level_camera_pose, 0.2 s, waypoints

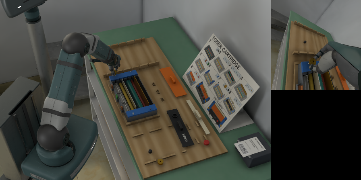R -111 1289 1426, 0 100 1, 34 -1 94, 11, tips 15 28 124, 15 64 125, 7 45 63. Base. Camera 1386, 0 71 71, 100 0 0
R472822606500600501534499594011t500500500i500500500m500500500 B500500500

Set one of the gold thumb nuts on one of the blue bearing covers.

R472822606500600501534499594000t500507498i501493498
